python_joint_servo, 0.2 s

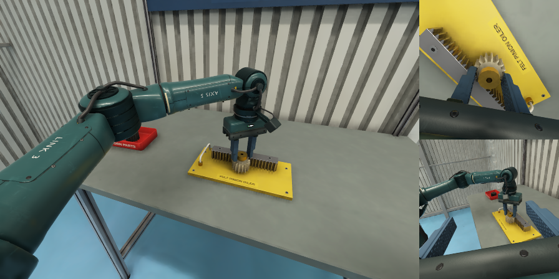R joints 37 39 22 120 -63 86 -21, 367 -228 295, 28 96 -7, 96 -27 10, 110. L joints 98 17 -90 68 -83 95 -90, 553 79 69, 0 0 -100, -63 77 0, 40. Torso joints 291. Base. Camera 114 29 382, 81 28 -52, 32 -95 0
right.servo_j([0.640, 0.674, 0.389, 2.087, -1.104, 1.507, -0.374])
right.gripper.move(0.110)
left.servo_j([1.716, 0.293, -1.578, 1.179, -1.453, 1.652, -1.563])
left.gripper.move(0.040)
torso.move(0.291)
base.move(0.000, 0.000, 0.000)

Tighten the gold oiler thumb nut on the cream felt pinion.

left.servo_j([1.723, 0.293, -1.590, 1.182, -1.446, 1.646, -1.047])
